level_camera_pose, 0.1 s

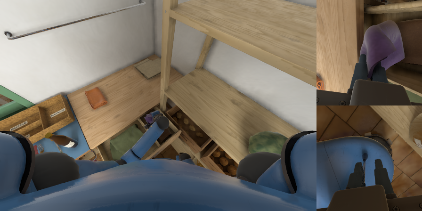R 194 1080 110, 0 100 10, 100 0 0, 21. L -38 742 376, -28 75 59, 32 66 -68, 11. Base. Head 0 58. Camera 1592, 0 85 53, 100 0 0
R548770277500600510600500500021 L491685344472575559532566432011 B500500500 E500500

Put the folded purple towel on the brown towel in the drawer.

L493690342473578556534562429006
